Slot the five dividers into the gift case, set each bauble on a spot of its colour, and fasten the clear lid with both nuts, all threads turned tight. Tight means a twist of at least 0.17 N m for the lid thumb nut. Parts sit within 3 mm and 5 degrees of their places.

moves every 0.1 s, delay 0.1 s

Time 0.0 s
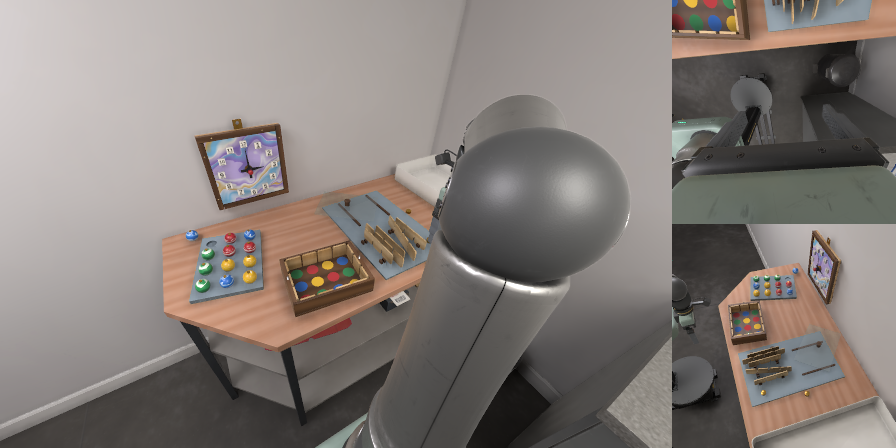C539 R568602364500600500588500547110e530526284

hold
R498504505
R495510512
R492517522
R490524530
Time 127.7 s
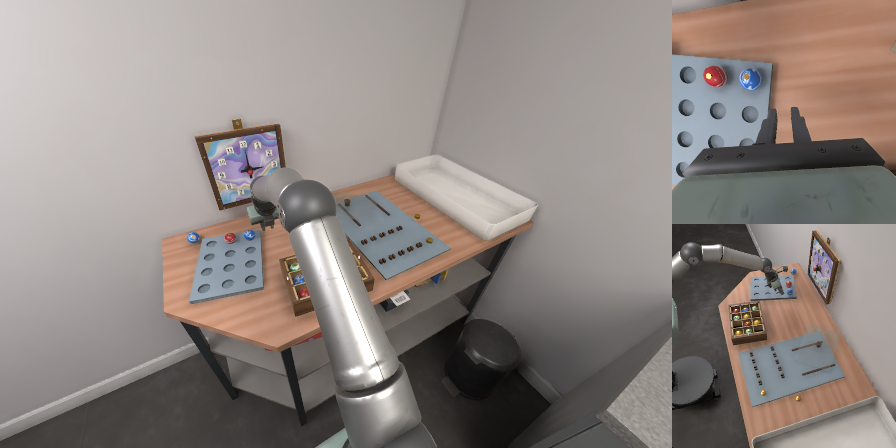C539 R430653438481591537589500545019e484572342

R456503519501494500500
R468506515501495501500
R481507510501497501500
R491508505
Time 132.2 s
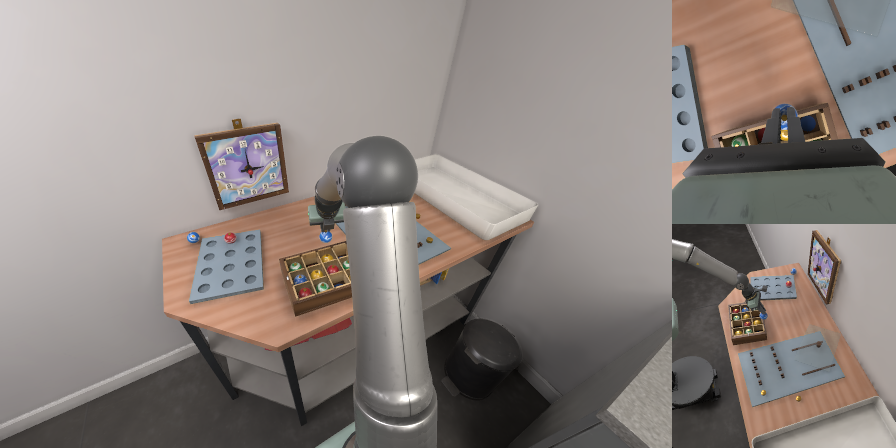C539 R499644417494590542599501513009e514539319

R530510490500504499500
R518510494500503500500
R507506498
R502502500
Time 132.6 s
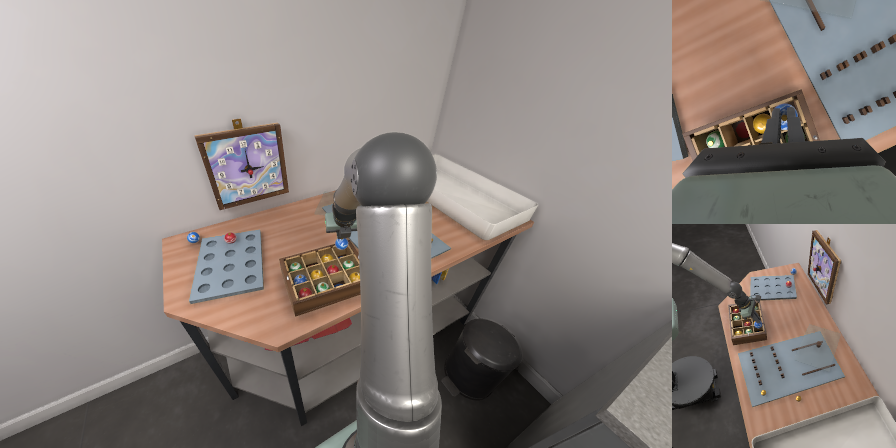C539 R506647414496590542600500510009e517539318

R500500500
hold
R500501500
R500508500
R500516500
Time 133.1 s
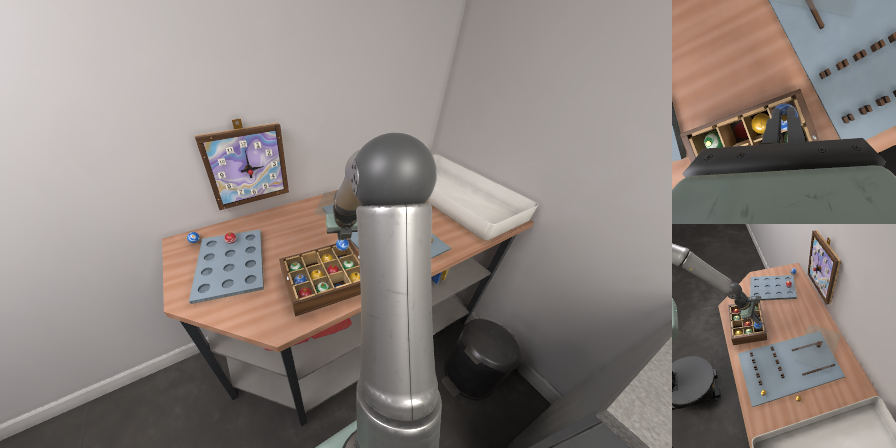C539 R506650414496591542600500510009e517539319

R500524501
R500528500
R500523500
R500515500
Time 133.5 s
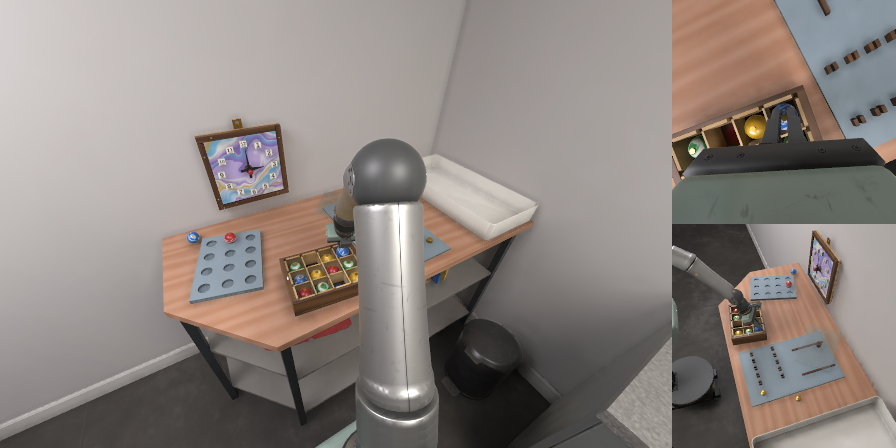C539 R506660415496591542600500510009e516543325

R500508500
R500503499500500500510
hold
hold
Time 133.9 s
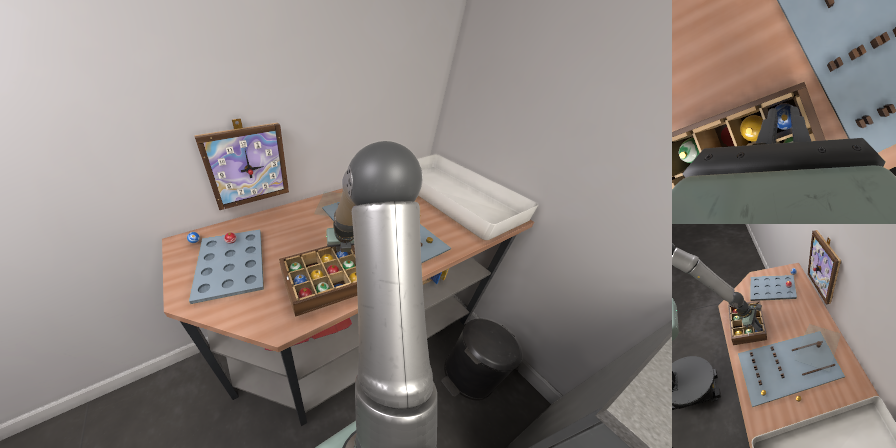C539 R506661414496591542600500510019e516544326

hold
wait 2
R499492501
R497485501
R487483503500498500500
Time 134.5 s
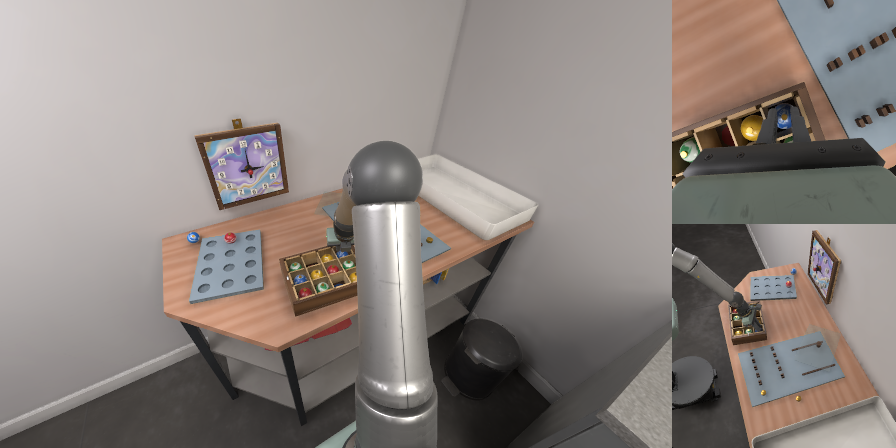C539 R505659415496590542600500510019e516543324

R476486506500496500500
R463490509501495500500
R454494510501494500500
R449497512501493500500
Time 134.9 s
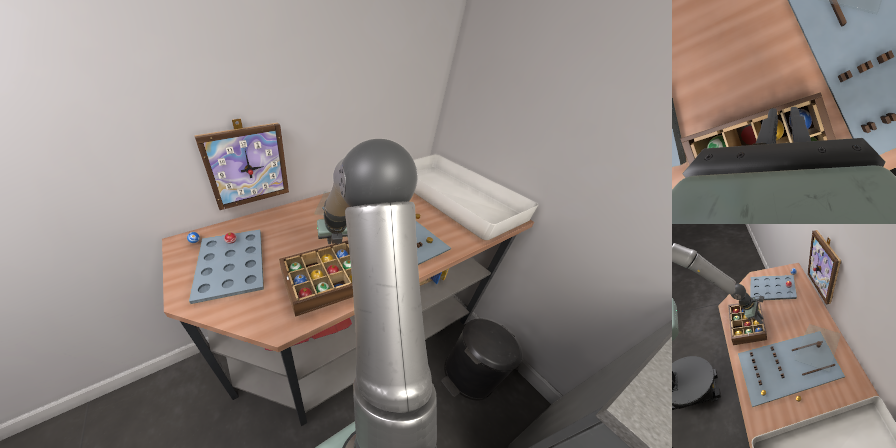C539 R490653418492590543599500517019e510543324

R450499512502493500500
R450499512502493501500
R449500512501493501500
R449500512501493500500
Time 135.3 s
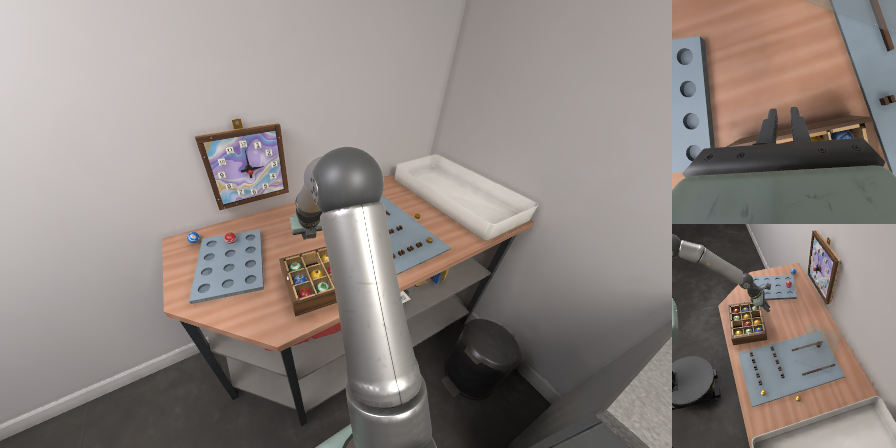C539 R468653424487589543596500527019e500549328

R449500511502493500500
R450500511502493501500
R450500512502493501500
R449500512502493501500
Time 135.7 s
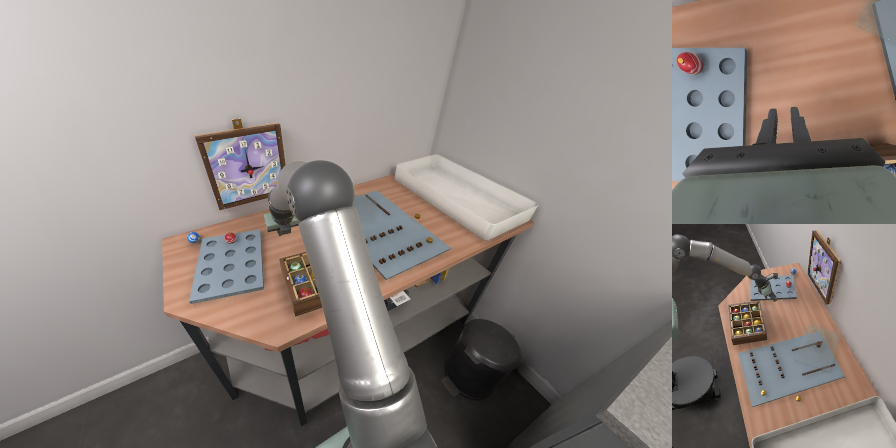C539 R448653428483588544593500536019e491556333

R448499511501493501500
R450500511501493501500
R450500512502493501500
R449500512502493501500
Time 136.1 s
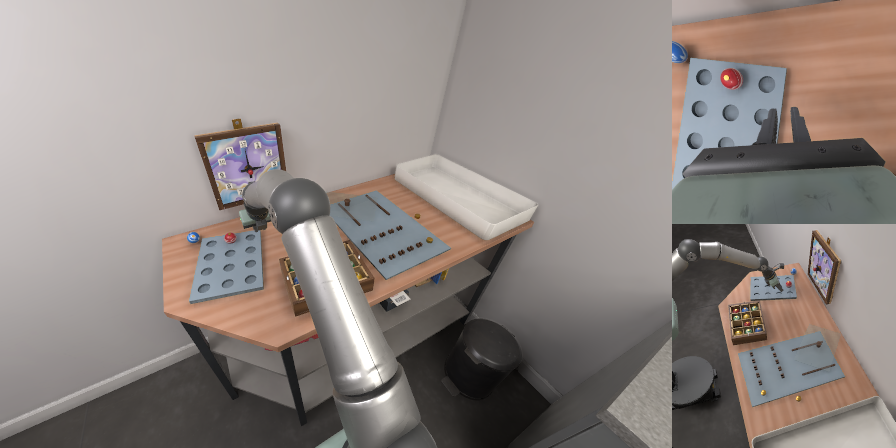C539 R425653433477587543589500546019e481568338

R450500511502493501500
R453502511501493501500
R457504510501494501500
R468507508501496501500
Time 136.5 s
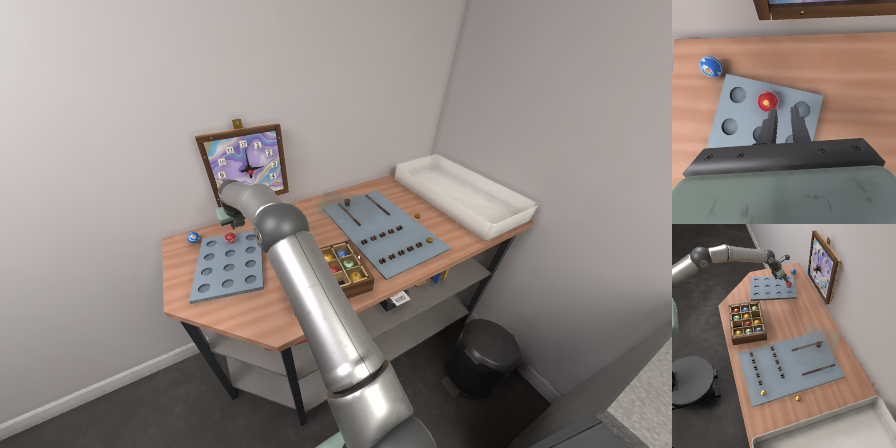C539 R404653438472587542583500555019e471586343

R481508505501497501500
R492508503
R498508501
R500505500
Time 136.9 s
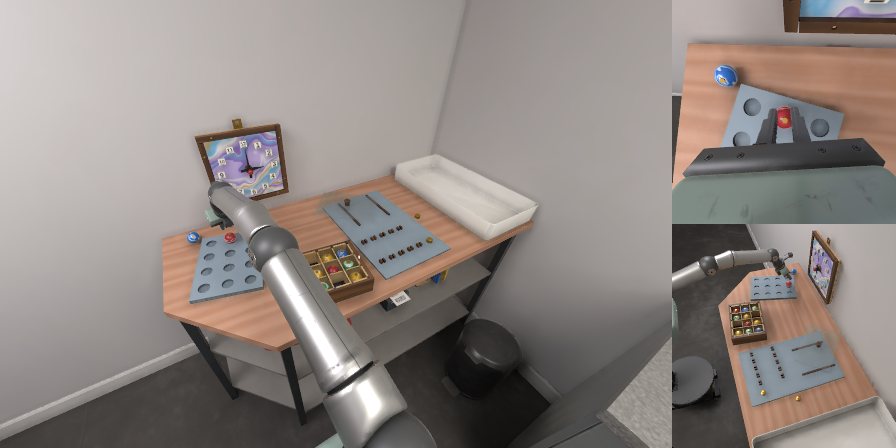C539 R397658440470586541581500558019e468595344

hold
hold
hold
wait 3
R501506498500500500513
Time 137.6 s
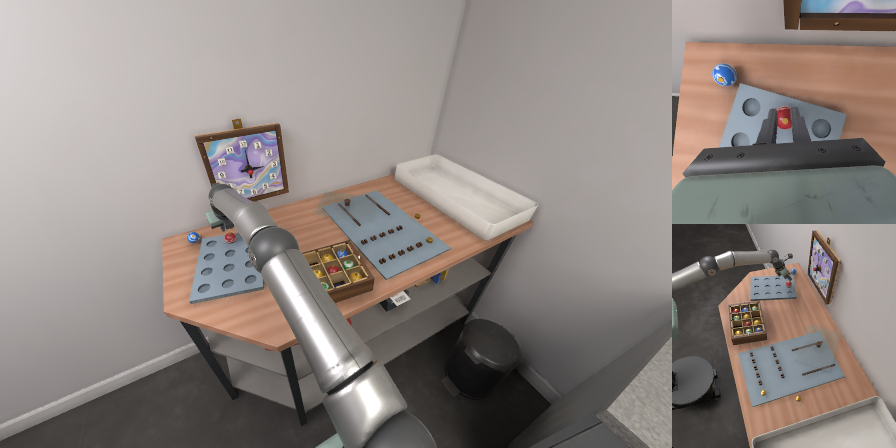C539 R397658440470586541581500558019e468595344

R502511497
R502512498499500499500
R501510499
R500507500
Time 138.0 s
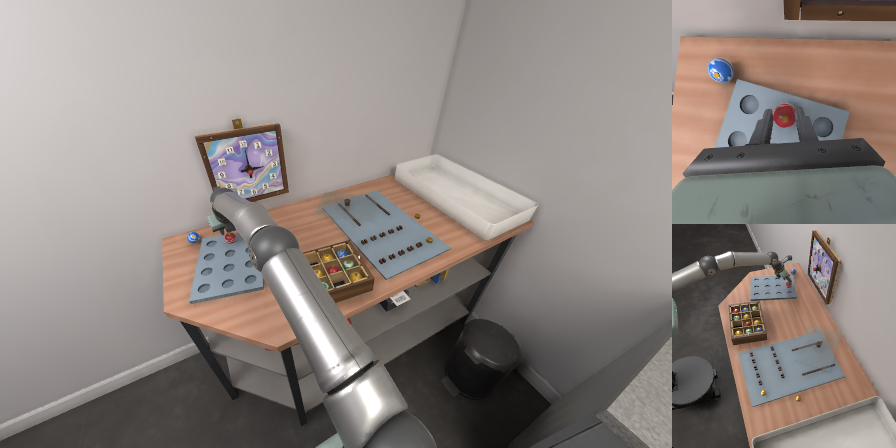C539 R398663439471586541581500558032e468595344

hold
hold
R500499500500500500476
hold
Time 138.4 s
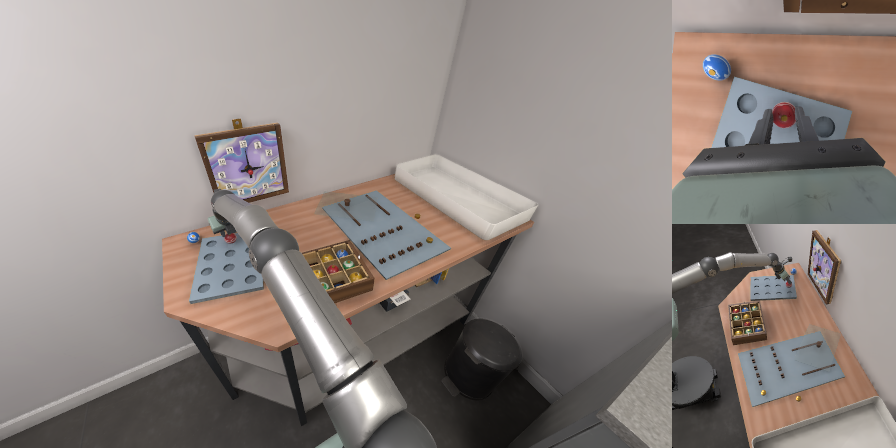C539 R398663439471586541581500558031e468596344

hold
hold
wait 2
R500489500
R502477499
